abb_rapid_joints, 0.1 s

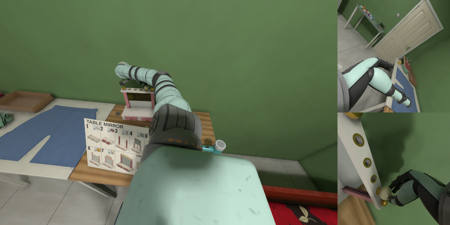R joints 27 79 -25 56 72 -114 87, 299 -759 277, -60 -7 -80, 14 -99 -2, 13, tips 6 27 103, 18 53 105, 3 52 105. L joints -1 23 -17 141 27 -56 131, 407 110 363, 48 -88 1, -84 -46 29, 81, tips 13 10 103, 18 -89 104, 3 -89 105. Torso joints 329. Base. Head -80 45. Camera 29 -79 722, 9 -70 -71, -98 -17 5
T_ROB_R: MoveAbsJ [27.1,78.6,-24.9,56.1,72.2,-114.2,86.5], vmax, fine, tool0;
T_ROB_R: g_MoveTo 12.8;
T_ROB_R: Set_thumb [5.9,27.0,103.5];
T_ROB_R: Set_index [18.1,53.4,105.2];
T_ROB_R: Set_middle [3.5,51.5,104.7];
T_ROB_L: MoveAbsJ [-1.0,23.0,-17.1,141.0,26.8,-55.7,130.5], vmax, fine, tool0;
T_ROB_L: g_MoveTo 80.6;
T_ROB_L: Set_thumb [12.7,10.3,103.3];
T_ROB_L: Set_index [17.8,-89.0,104.3];
T_ROB_L: Set_middle [3.4,-89.5,105.3];
Set_torso [328.7];
Set_base [0.0,0.0,0.0];
Set_head [-80.0,44.5];

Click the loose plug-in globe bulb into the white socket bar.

T_ROB_R: MoveAbsJ [26.6,79.2,-24.5,56.9,72.9,-114.6,86.8], vmax, fine, tool0;
T_ROB_R: g_MoveTo 11.4;
T_ROB_R: Set_thumb [12.8,27.0,104.5];
T_ROB_R: Set_index [18.0,50.8,104.8];
T_ROB_R: Set_middle [3.5,50.8,105.0];
T_ROB_L: MoveAbsJ [-1.0,22.9,-17.1,141.0,26.8,-55.8,130.6], vmax, fine, tool0;
Set_base [0.0,-0.1,0.0];
Set_head [-79.9,44.5];
